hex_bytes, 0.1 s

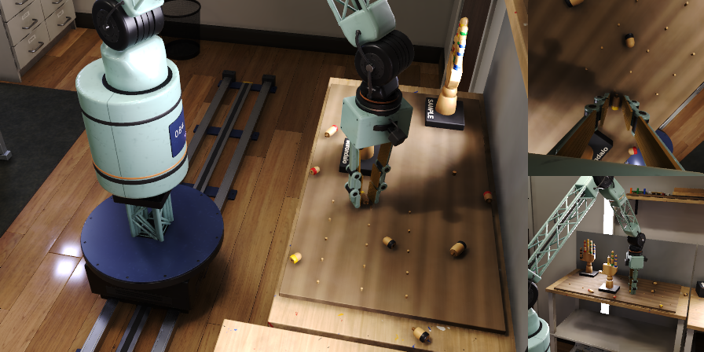R 226 877 1002, 0 100 0, -95 0 -32, 32. Base. Camera 917, 0 64 77, 100 0 0

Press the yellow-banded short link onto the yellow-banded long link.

800800800800800800FF4800800800
